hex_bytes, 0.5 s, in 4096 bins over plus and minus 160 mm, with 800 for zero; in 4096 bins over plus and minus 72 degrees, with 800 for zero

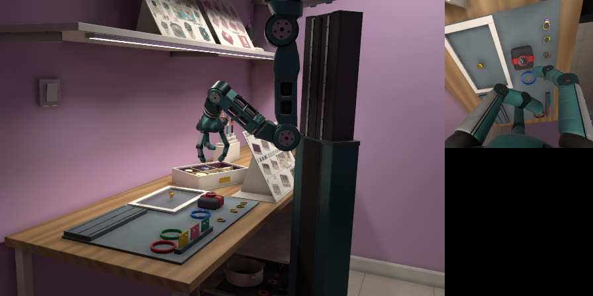R -38 299 1511, 0 100 0, 43 0 -90, 52, tips 0 30 107, 32 19 153, -32 18 153. Base. Camera 489, 0 17 98, 100 -2 0

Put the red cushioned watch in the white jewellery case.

804800A6E800800800A5E800800800800800800800800800800800800
